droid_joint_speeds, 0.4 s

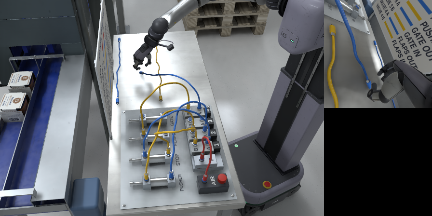R joints 63 64 102 81 68 40 -168, 581 -329 46, 1 -8 -100, 98 17 0, 14, tips 14 21 91, 14 57 92, 6 36 62, -8 34 56. Torso joints 847. Base. Camera 939 657 893, -29 -62 -73, -91 42 -1

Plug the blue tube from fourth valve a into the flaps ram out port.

[-0.07, -0.11, -0.09, -0.18, -0.16, -0.14, 0.07, 0.92, 0.001, 0.006, -0.001, 0.001, -0.005, -0.001, 0.000, 0.000, 0.000, 0.000, 0.000, 0.000, 0.000, 0.000, 0.000, 0.000]
